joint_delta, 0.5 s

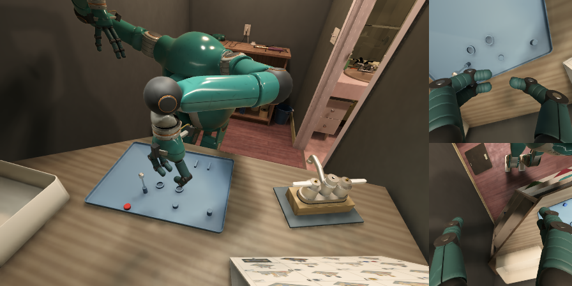R joints 114 89 -46 126 133 -111 -14, 291 -241 310, 0 1 -100, 0 100 1, 126, tips 0 -75 146, 12 74 147, -12 74 147. L joints 100 74 -72 83 -80 94 116, 546 332 144, 0 -1 -100, 11 99 -1, 27, tips 0 23 130, 12 -21 130, -12 -21 130. Torso joints 446. Base. Camera 783 594 545, -67 -39 -63, -55 83 7

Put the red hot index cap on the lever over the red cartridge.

L539293478302460495632501t500500499i500500500m500500500
